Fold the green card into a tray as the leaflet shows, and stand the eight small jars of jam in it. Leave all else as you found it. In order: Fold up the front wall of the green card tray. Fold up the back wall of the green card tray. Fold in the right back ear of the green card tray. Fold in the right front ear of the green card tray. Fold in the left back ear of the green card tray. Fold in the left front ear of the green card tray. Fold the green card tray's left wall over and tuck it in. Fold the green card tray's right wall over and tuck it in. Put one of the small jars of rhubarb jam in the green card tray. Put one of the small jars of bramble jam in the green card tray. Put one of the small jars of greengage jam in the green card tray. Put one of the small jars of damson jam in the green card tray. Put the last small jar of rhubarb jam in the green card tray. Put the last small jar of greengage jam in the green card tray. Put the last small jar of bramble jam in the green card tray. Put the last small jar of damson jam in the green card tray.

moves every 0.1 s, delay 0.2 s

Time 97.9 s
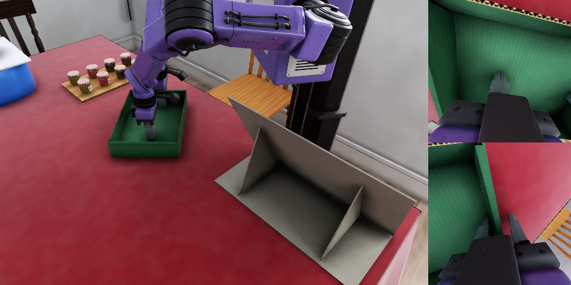C541 R451661493500596528500472596041e469537519 L448663441499600501500499600000e488552392

R500458496479500500500
R500471498485500500500
R499486498
R499497498
R499500498500500499460
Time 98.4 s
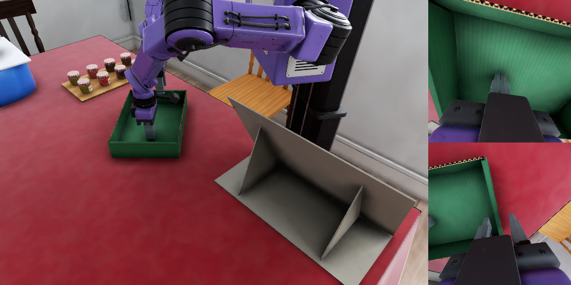C541 R451647491499600504500496600042e473528538 L448663441500600501500499600000e488552391

R500500499500500499460
R500500500500500500470
hold
R499502500
R499509499
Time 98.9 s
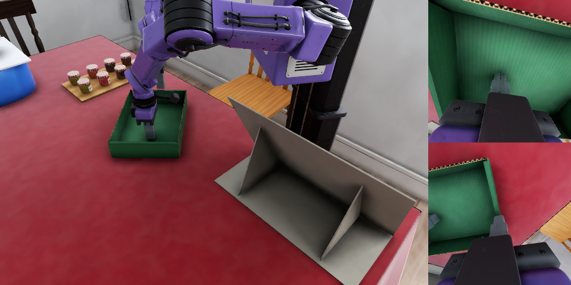C541 R451646491500600502500498600000e473528540 L448663441500600501500499600000e488552391

R500515499
R500514499
hold
hold
hold
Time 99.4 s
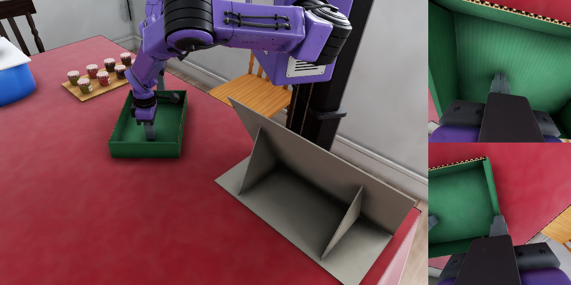C541 R451648490499600502500498600000e473529538 L448663441499600501500499600000e488552392

R500501501
R500494501
R500493500
hold
hold
hold
